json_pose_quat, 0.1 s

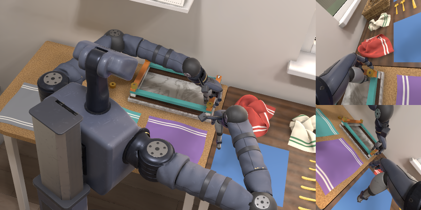R 406 -245 932, 0 0 -100, 74 67 0, 96, tips 15 -12 123, 21 106 124, 4 106 125, -13 107 122, -28 104 102. L 583 -104 870, 0 0 -100, -85 53 0, 1, tips -1 -36 124, 29 -61 126, 7 -44 71, -10 -41 64, -21 -41 57. Base. Camera -675 -733 2144, 59 42 -69, 63 -77 8
{"right": {"position": [0.406, -0.245, 0.932], "rotation": [0.000, -0.408, -0.913, 0.000], "gripper": 0.096, "thumb": [0.015, -0.012, 0.123], "index": [0.021, 0.106, 0.124], "middle": [0.004, 0.106, 0.125], "ring": [-0.013, 0.107, 0.122], "little": [-0.028, 0.104, 0.102]}, "left": {"position": [0.583, -0.104, 0.870], "rotation": [0.000, -0.486, 0.874, -0.001], "gripper": 0.001, "thumb": [-0.001, -0.036, 0.124], "index": [0.029, -0.061, 0.126], "middle": [0.007, -0.044, 0.071], "ring": [-0.010, -0.041, 0.064], "little": [-0.021, -0.041, 0.057]}, "base": [0.000, 0.000, 0.000]}

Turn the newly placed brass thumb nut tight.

{"right": {"position": [0.405, -0.245, 0.932]}, "left": {"position": [0.582, -0.104, 0.870], "rotation": [0.000, -0.485, 0.874, 0.000], "gripper": 0.006, "thumb": [-0.003, -0.031, 0.125], "index": [0.031, -0.063, 0.126], "middle": [0.007, -0.044, 0.070]}}
